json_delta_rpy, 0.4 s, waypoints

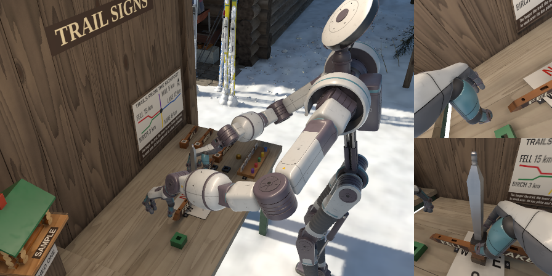R 602 289 164, 1 51 -86, 100 -1 0, 22, tips 23 27 153, 23 83 155, 9 56 78. L 628 563 155, 1 0 -100, -100 0 -1, 62, tips 22 -16 153, 29 -98 154, 6 -99 155. Base. Camera -112 1559 1347, 38 -74 -56, -90 -43 -3

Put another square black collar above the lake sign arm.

{"right": {"position": {"x": 0.0, "y": 0.0, "z": -5.0}, "rotation": {"roll": 0.0, "pitch": -0.1, "yaw": -0.1}, "grip": 0.05, "thumb": {"thumb_x": 0.3, "thumb_y": 13.7, "thumb_z": -2.1}, "index": {"index_x": 1.6, "index_y": -13.0, "index_z": -3.1}, "middle": {"middle_x": 0.0, "middle_y": 0.0, "middle_z": -0.1}}, "left": {"position": {"x": 0.1, "y": -0.1, "z": -0.4}, "grip": 0.53, "thumb": {"thumb_x": -0.1, "thumb_y": -0.3, "thumb_z": 0.0}, "index": {"index_x": -0.1, "index_y": 0.0, "index_z": -0.1}, "middle": {"middle_x": 0.0, "middle_y": 0.5, "middle_z": 0.0}}, "base": {"forward": 0.1, "left": 0.3, "turn_left": 0.0}}
